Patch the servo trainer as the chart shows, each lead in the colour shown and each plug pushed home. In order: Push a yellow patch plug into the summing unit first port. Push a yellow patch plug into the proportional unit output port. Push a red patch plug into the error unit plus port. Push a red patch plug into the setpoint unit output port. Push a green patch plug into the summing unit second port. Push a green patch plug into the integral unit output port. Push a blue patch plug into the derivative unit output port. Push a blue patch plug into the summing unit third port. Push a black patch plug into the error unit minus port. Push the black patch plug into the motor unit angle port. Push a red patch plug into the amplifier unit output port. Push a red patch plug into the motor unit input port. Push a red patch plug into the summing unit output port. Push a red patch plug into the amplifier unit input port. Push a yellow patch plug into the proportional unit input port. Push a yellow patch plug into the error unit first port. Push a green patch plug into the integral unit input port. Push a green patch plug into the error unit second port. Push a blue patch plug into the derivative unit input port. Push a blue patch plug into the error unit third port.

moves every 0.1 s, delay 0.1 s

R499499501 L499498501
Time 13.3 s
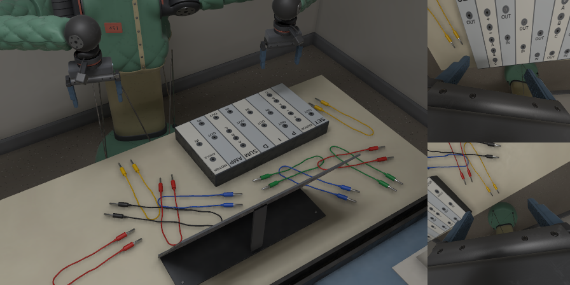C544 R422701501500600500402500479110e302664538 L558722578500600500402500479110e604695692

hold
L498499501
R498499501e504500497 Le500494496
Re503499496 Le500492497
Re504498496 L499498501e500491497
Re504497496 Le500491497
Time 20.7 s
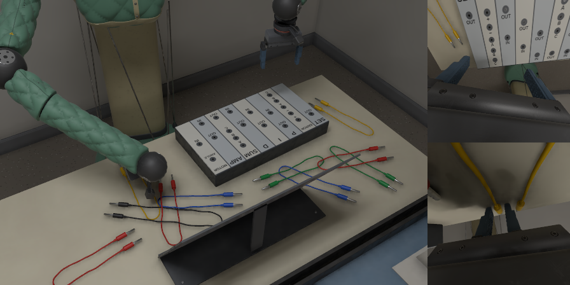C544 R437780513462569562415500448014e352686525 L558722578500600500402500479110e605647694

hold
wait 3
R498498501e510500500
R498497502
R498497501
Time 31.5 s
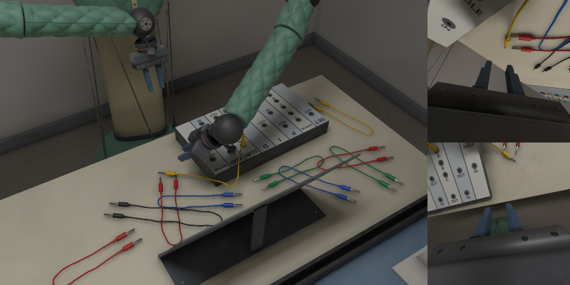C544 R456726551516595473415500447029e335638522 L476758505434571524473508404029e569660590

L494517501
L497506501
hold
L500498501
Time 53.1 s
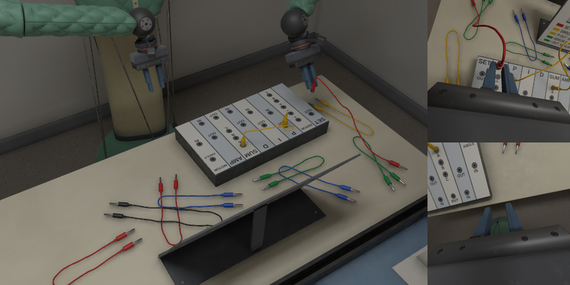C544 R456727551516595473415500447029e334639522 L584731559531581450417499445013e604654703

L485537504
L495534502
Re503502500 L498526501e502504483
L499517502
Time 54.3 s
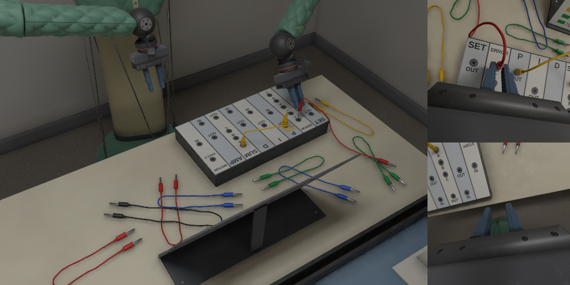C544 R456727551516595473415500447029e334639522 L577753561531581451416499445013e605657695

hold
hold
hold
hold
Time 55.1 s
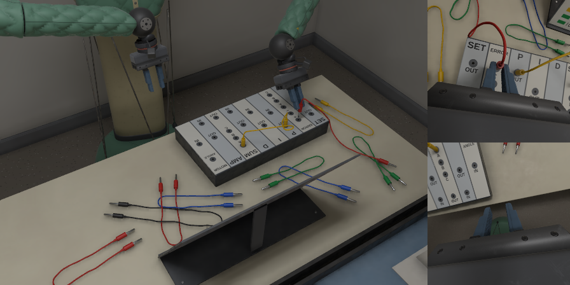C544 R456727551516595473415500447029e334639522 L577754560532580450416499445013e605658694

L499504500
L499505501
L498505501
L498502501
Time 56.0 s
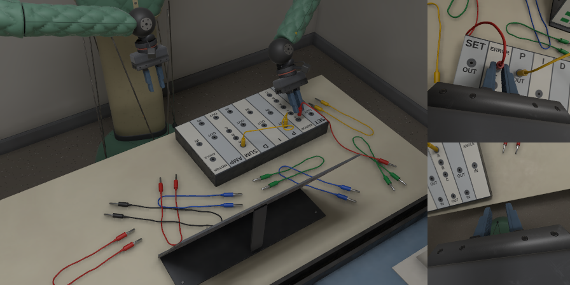C544 R456727551516595473415500447029e334639522 L577758560533580449417499445013e605659692

L499510501
L499510501
L499509501
L499511501
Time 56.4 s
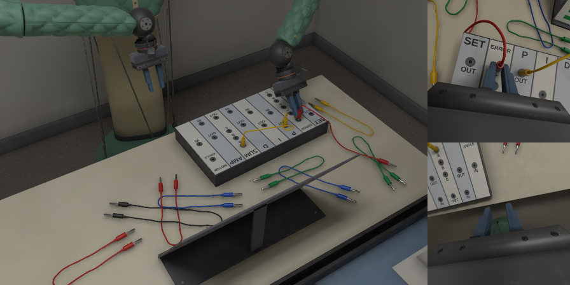C544 R456726551516595473415500447029e334639522 L577761560533579449416499445013e605660691

L499511500
L499508500
hold
hold
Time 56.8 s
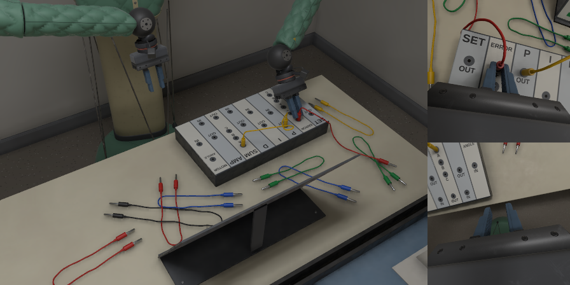C544 R456727551516595473415500447029e334639522 L577764560533579449417499445013e605660689

L499501501
L499498501
L499497501
hold
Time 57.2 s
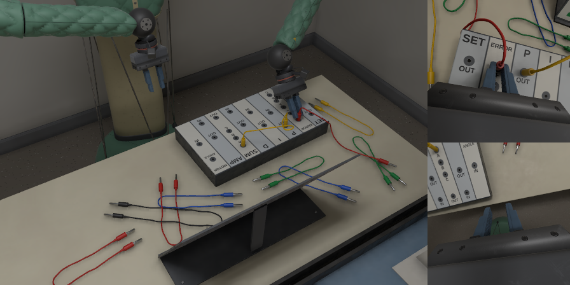C544 R456727551516595473415500447029e334639522 L577764560533579449417499445013e605660690

hold
L498497501500500500517
hold
hold
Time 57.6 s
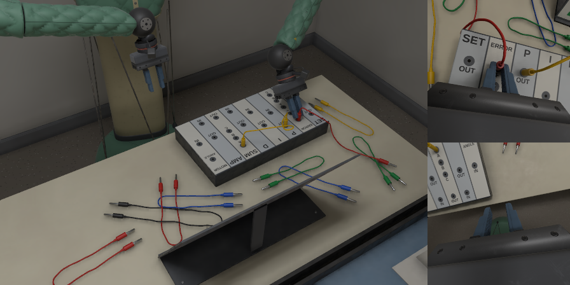C544 R456726551516595473415500447029e334639522 L577764560533580449416499445013e605660690

L499498501
hold
hold
L496486505
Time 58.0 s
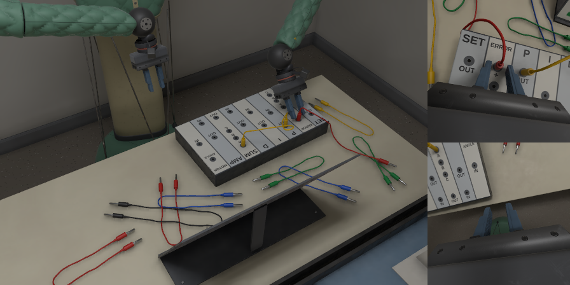C544 R456726551516595473415500447029e334639522 L577764560532580449416499445030e605660690

L493472510
L491461513500500499500
L491453513501502497500
L494454509504509492500
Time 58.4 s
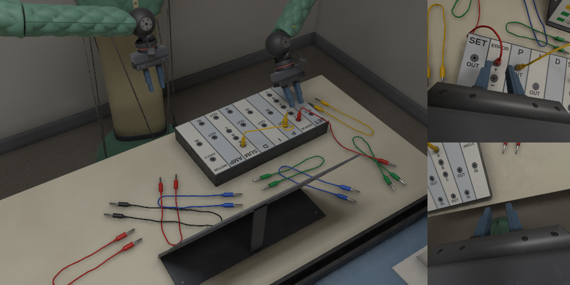C544 R456726551516595473415500447029e334639522 L574751564533580449416500445030e605657696

L498459505508515486500
L507467498509517483500
L516475491510518484500
L522482486510517484500
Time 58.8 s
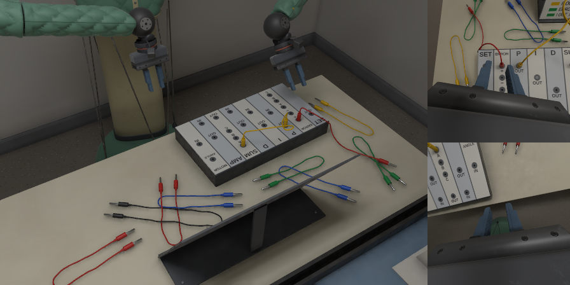C544 R456726551516595473415500447029e334639522 L576735565538578450409523467030e604654702

L525486485510517484500
L526489484510517484500
L527492484511517483500
L526495484511516483500
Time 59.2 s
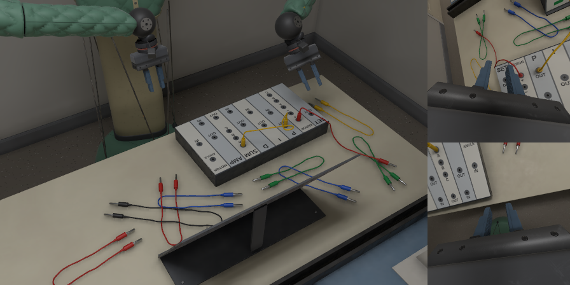C544 R456727551516595473415500447029e334639522 L587730557544576452413548497030e604654700

L526496483511516484500
L526496483512516485500
Re503502500 L527497483512516484500e502500478
L527499483512516484500
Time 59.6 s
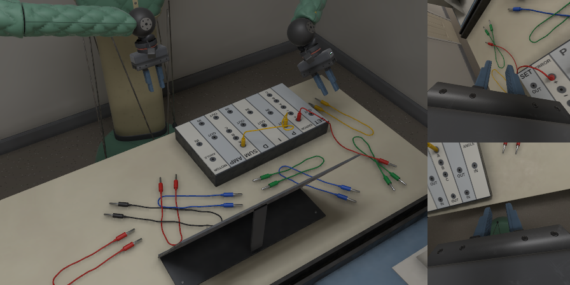C544 R456727551516595473415500447029e334639522 L600729550550573454429565527030e605655694

L529499482513517483500
L528502483514516484500
L525503483514515485500
L525504484514515485500
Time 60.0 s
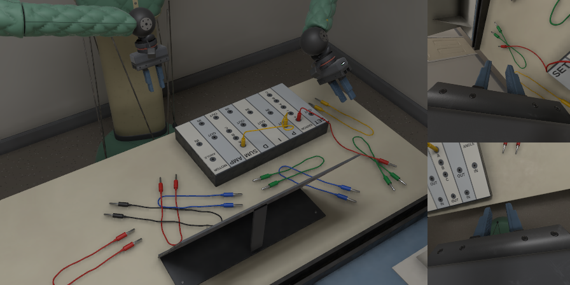C544 R456727551516595473415500447029e334639522 L612731541556570455456571556030e605655687

L525507484514515485500
L524510485514514485500e500501471
L523514485515514485500
L520517488515514485500
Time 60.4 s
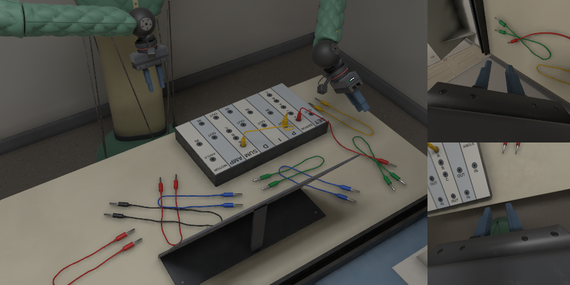C544 R456727551516595473415500447029e334639522 L623735535560567457483564575030e605656678

L517522490516514485500
L513526493516514486500
L509528495516514486500
L507529496517513486500
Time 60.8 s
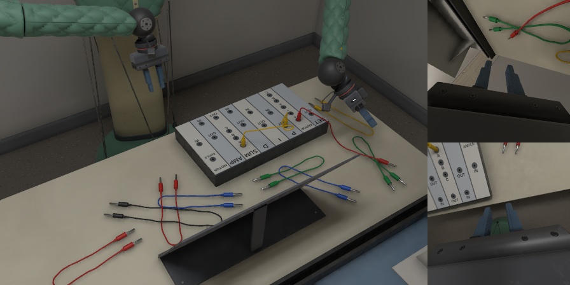C544 R456727551516595473415500447029e334639522 L632747529566563459517540590030e605658668

L507529496517512486500e495507467
L507530496517513486500e494507466
L508528495516512487500e493509468
L508526496511507492500e492510468
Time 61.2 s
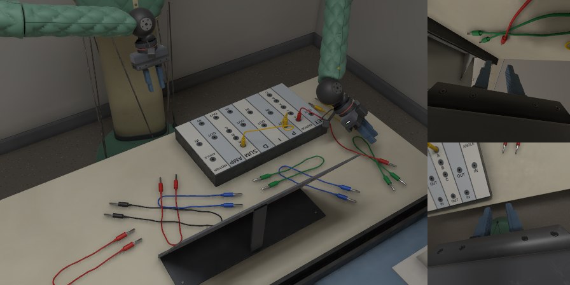C544 R456726551516595473415500447029e334640522 L636761527571558461541510591030e603661658

L507524497506504496500
L504512499
hold
hold
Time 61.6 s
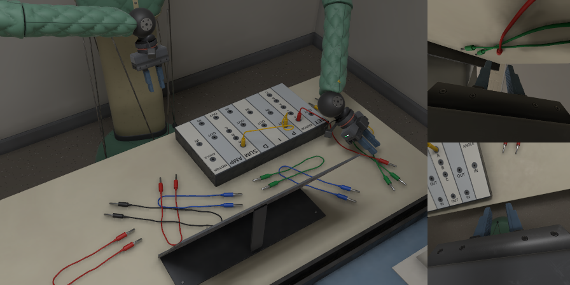C544 R456727551516595473415500447029e334639522 L639770525572557462547500589030e601663650

hold
hold
hold
L507506495502497504491
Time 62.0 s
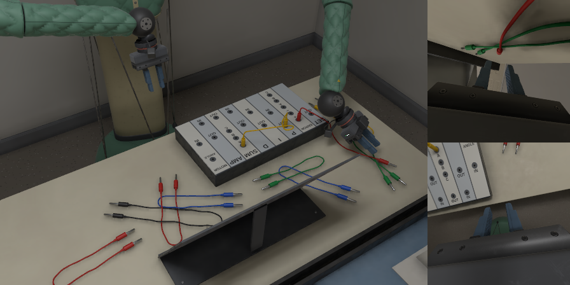C544 R456726551516595473415500447029e334639522 L638769525572557462546500589030e601663650

L514514491504495508500
L514516490504496507500
L513515494503498505500
L508511496501499503500
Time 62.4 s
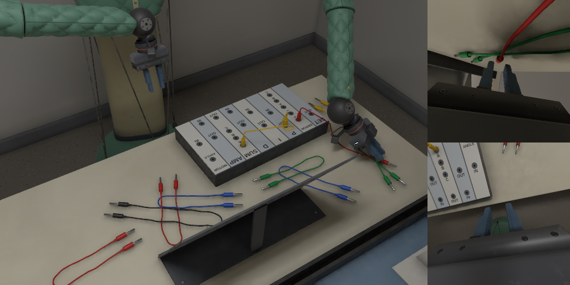C544 R456727551516595473415500447029e334639522 L644776521569566469542500591021e599665644

L505506499
L501501500
hold
hold
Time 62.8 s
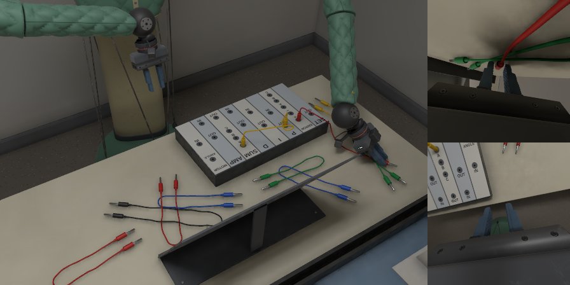C544 R456726551516595473415500447029e334639522 L647779521568567469541500591021e598667641

L499498501500500500479
hold
hold
hold
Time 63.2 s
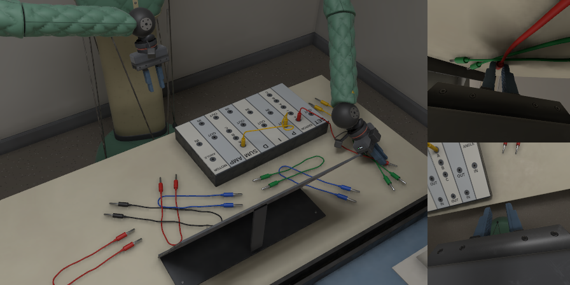C544 R456727551516595473415500447029e334639522 L647779520568567469541500591013e598667641

hold
hold
hold
hold
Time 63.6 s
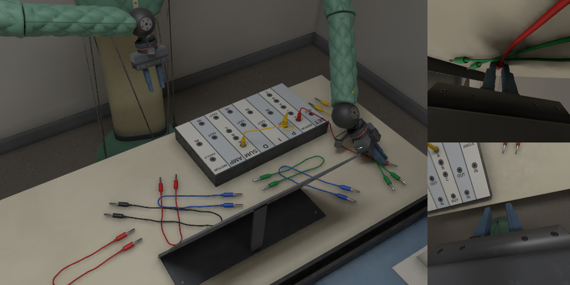C544 R456727551516595473415500447029e334639522 L647779521568567469541500591013e598667641

L498486501
L498473502501499501500
L496464504502493505500
L494459505503487509500e499483492
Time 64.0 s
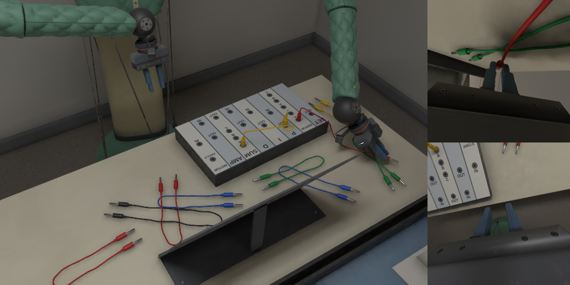C544 R456727551516595473415500447029e334639522 L646772521567568471539500592013e599665643

L492457506504483513500e498483489
L491459507504481515500
L489460509503480517500
L487461510502480517500
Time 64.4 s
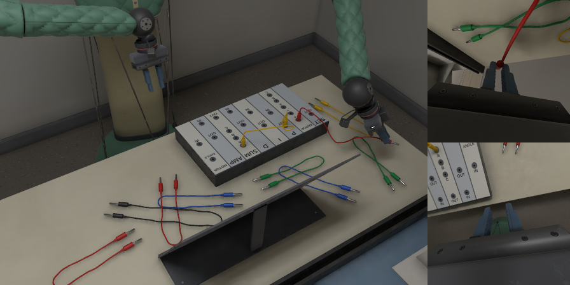C544 R456727551516595473415500447029e334639522 L643755524557582491514501599013e600657644

L485462512501480517500
L481465513499480517500
Re501503499 L476468515498479517500e500493501
L471474517497479517500e501496506
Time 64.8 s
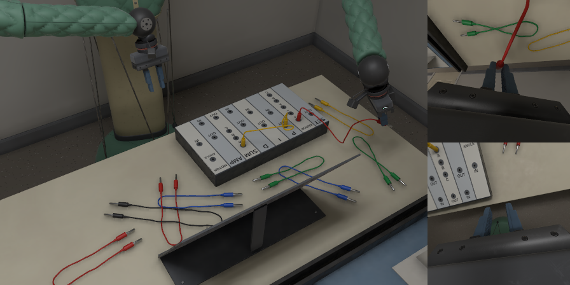C544 R456727551516595473415500447029e334639522 L636740529535594505484501599013e601653648

L467479517495480516500e503498511
L464486519494480516500
L462491519493479516500
L463495519492480515500
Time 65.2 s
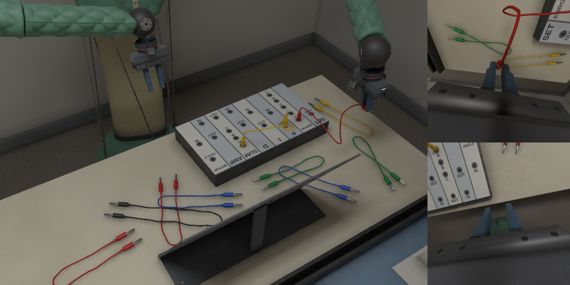C544 R456727551516595473415500447029e334639522 L622732536510599503455502589013e603650657

L463498520490480515500
L463499521489480514500
L464499522488480513500
L466500524488479512500
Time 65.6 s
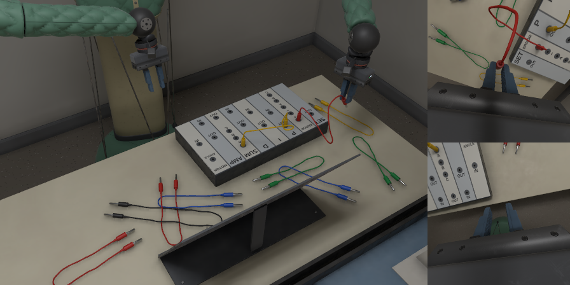C544 R456727551516595473415500447029e334639522 L606732544491599488430502571013e605652674

L469500526487480511500
L471503530486480510500
L477506533485480509500
L482510534484479508500
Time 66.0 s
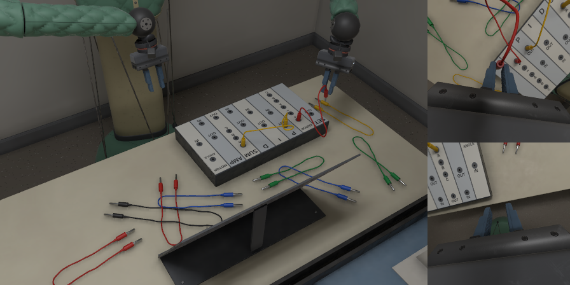C544 R456726551516595473415500447029e334639522 L595733554483593468413502550013e605653696

L488519528484479506500
L493528520485481504500
Re503502499 L496532513488487503500e497504510
L498531507493493502500
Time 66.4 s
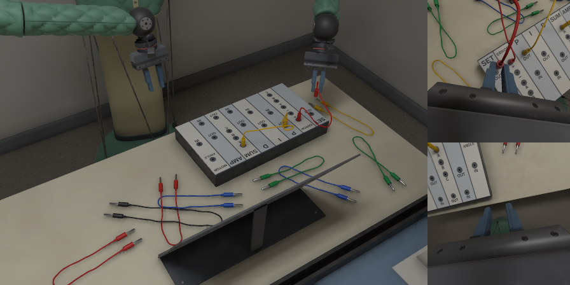C544 R456726551516595473415500447029e334639522 L590741566489582443402502521013e601652716

L499525503497496501500
L499518503
L499508502
hold
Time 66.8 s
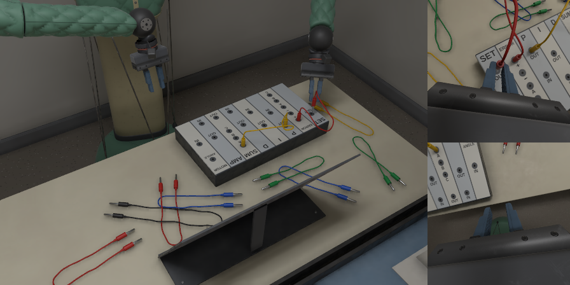C544 R456727551516595473415500447029e334639522 L590754568492578437401501514013e601653716

hold
L498498501
hold
hold
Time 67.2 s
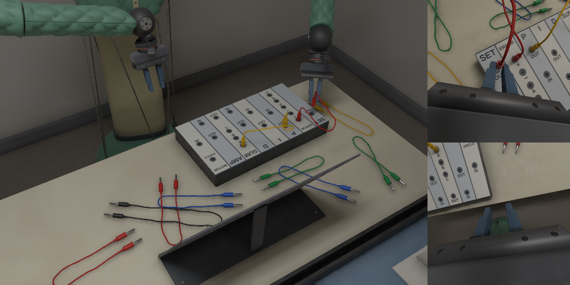C544 R456726551516595473415500447029e334639522 L590754568492578437401501514013e601653716

hold
hold
L498498501
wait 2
L498501501499500500500
L498503502
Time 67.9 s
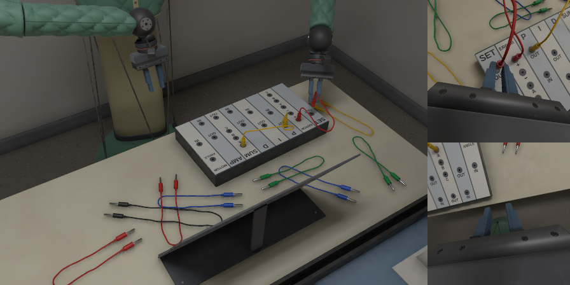C544 R456727551516595473415500447029e334639522 L590754568492578437401501514013e601653715

L498503502499500500500
L498503501
L498504500
L498505500
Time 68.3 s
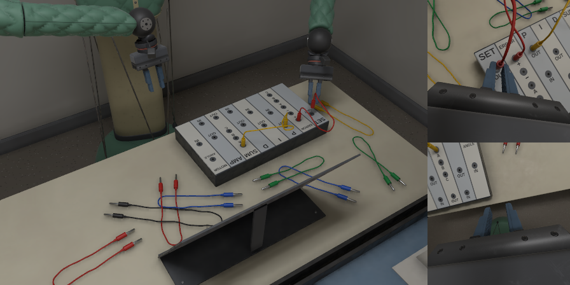C544 R456727551516595473415500447029e334639522 L590756568492577436401501514013e601653715

L499503501
L499500501
hold
hold
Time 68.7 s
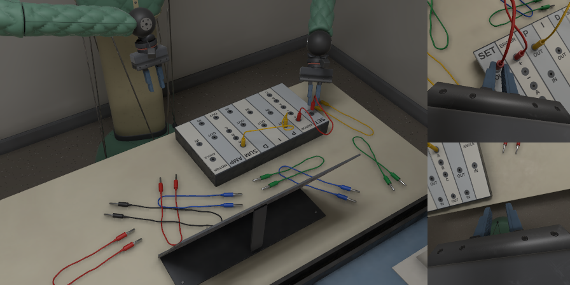C544 R456727551516595473415500447029e334639522 L590758568492577436401501514013e602653714

hold
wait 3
L499497501
hold
hold
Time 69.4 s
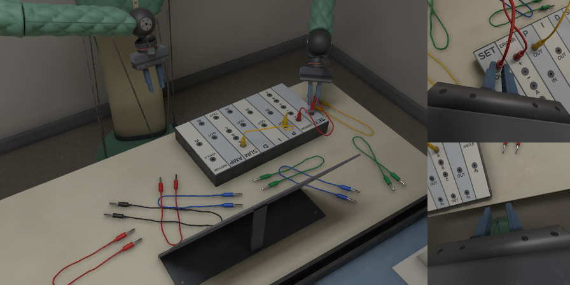C544 R456727551516595473415500447029e334639522 L590758568491577436401500514013e602653714

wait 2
L498504501
L498509501
L499510501
L499511502
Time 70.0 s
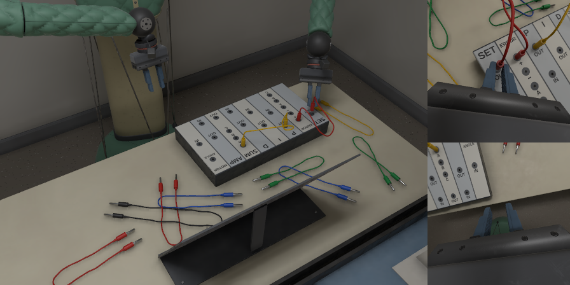C544 R456726551516595473415500447029e334639522 L590759568492576436401501514013e602653713

L499509501
L499511501
L499511501
L499509501
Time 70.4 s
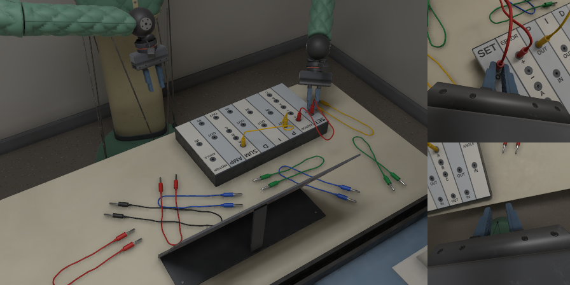C544 R456726551516595473415500447029e334639522 L590762568492576435401501514013e602654711

hold
hold
L498501501
L498497501
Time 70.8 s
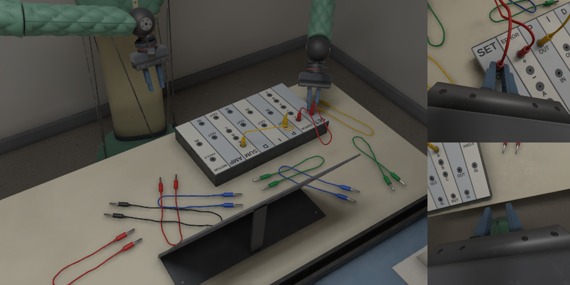C544 R456727551516595473415500447029e334639522 L590764568491576435401500514013e602654711

hold
hold
hold
hold
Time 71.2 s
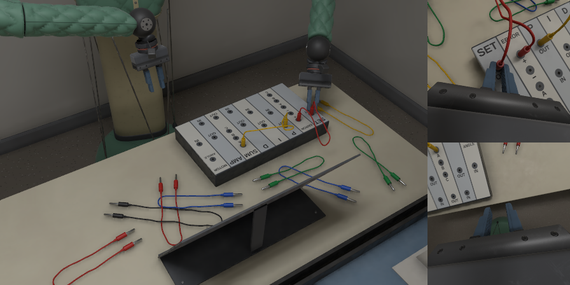C544 R456727551516595473415500447029e334639522 L590764568491577436401500514013e602654711

hold
hold
hold
hold
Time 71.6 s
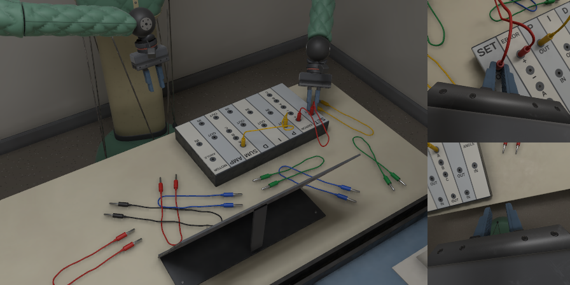C544 R456726551516595473415500447029e334639522 L590764568492577436401501514013e602654711

hold
hold
hold
L498497501500500500516
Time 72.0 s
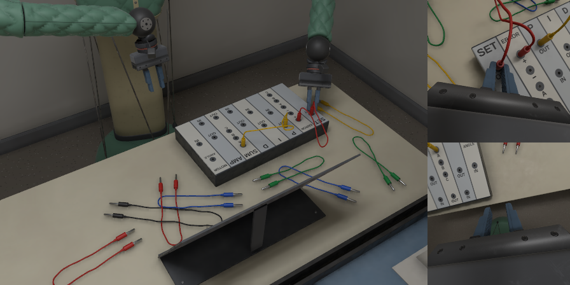C544 R456726551516595473415500447029e334639522 L590764568492577436401501514013e602654711

hold
hold
hold
hold
